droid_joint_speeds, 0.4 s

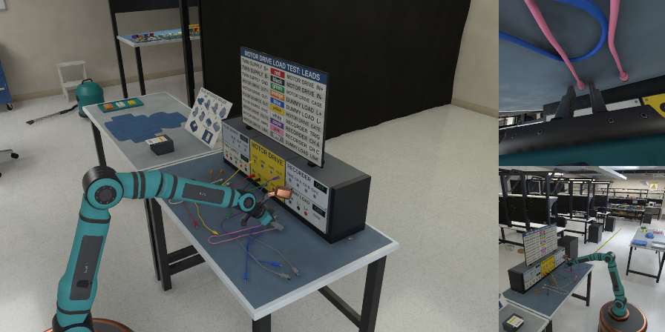R joints 13 15 101 -16 20 21, 905 -223 19, 66 -25 -71, 36 93 0, 26. Camera -125 -1305 1070, 56 69 -46, 77 -64 -2

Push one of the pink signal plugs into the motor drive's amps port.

[0.00, 0.00, 0.00, 0.00, 0.00, 0.00, 0.97]
